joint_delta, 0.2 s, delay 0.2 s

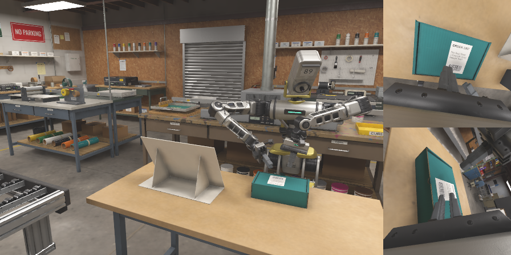R joints 97 50 -138 131 147 41 -135, 422 -79 122, 68 63 -37, 47 1 88, 12. L joints 109 18 -114 86 -69 63 -118, 491 23 164, 7 -17 -98, 1 -99 17, 0. Torso joints 404. Base. Camera 1789 98 638, -88 -41 -23, -42 91 0

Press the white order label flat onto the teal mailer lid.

R503501500501502499499551 L555649488579513537423565 T499 B500500500
